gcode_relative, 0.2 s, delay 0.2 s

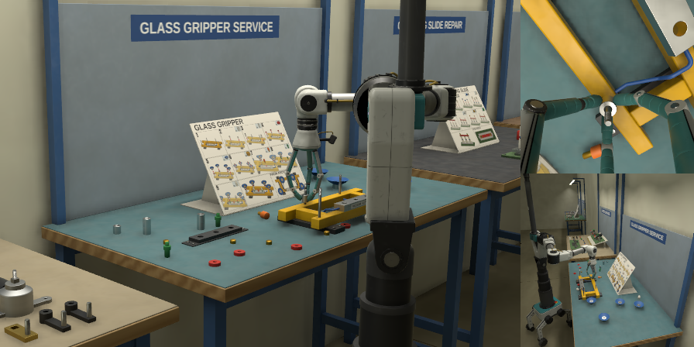R 227 -623 69, -1 0 -100, 15 99 0, 17, tips 0 -14 200, 14 8 199, -13 8 199. Base. Camera 87 1610 618, 12 -97 -21, -99 -13 2

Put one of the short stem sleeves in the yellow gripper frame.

G91 G1 X0.0 Y0.0 Z0.0 A0.0 B0.0 C0.0 S24.1
M100 (thumb) 0.0 -3.3 0.0
M100 (index) 1.8 1.7 0.1
M100 (middle) -1.7 1.5 0.1
